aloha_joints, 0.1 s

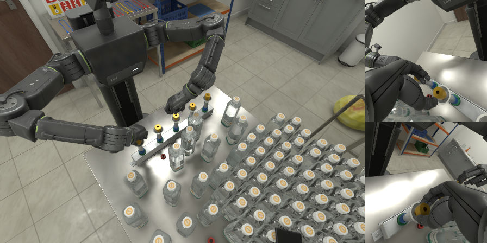R joints 112 47 -117 100 139 -67 -79, 447 -142 167, 0 -2 -100, -44 90 -2, 20, tips 12 23 104, 20 55 105, 5 56 105, -9 36 47, -18 35 43. L joints 111 36 -108 98 140 -65 -68, 449 58 208, 0 0 -100, 43 90 0, 38, tips 12 -14 104, 20 -64 106, 6 -64 105, -8 -34 55, -18 -32 50. Torso joints 686. Base. Camera 831 -242 823, -43 38 -82, 64 77 3
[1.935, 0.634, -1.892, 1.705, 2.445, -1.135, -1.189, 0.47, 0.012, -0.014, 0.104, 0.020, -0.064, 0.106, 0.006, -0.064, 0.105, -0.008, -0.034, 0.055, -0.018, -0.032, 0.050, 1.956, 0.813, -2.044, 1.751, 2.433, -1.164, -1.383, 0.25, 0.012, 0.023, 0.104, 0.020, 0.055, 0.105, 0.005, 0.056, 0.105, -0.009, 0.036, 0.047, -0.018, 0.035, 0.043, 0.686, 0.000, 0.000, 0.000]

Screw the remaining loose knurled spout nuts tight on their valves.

[1.933, 0.632, -1.893, 1.703, 2.444, -1.135, -1.191, 0.47, 0.012, -0.014, 0.104, 0.020, -0.065, 0.106, 0.005, -0.065, 0.105, -0.008, -0.034, 0.056, -0.018, -0.033, 0.049, 2.105, 0.955, -2.186, 2.006, 2.168, -0.756, -0.666, 0.06, 0.015, 0.041, 0.099, 0.018, 0.045, 0.102, 0.004, 0.045, 0.101, -0.009, 0.035, 0.047, -0.018, 0.035, 0.043, 0.687, 0.000, 0.000, 0.000]
